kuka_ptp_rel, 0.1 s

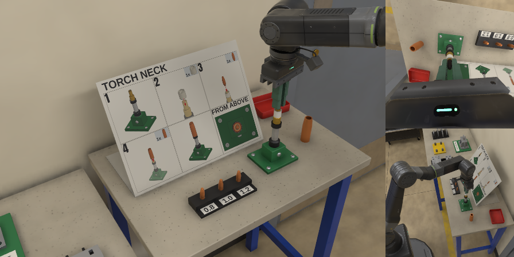R joints -14 43 59 0 79 -167, 658 84 1007, 0 0 -100, -2 100 0, 10. Torso joints 421. Camera 157 820 1574, 60 -53 -60, -68 -73 -3

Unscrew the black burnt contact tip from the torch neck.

PTP_REL {A1 -0.12, A2 -0.04, A3 0.06, A4 0.02, A5 0.03, A6 -0.14}
GRIP(22.2)
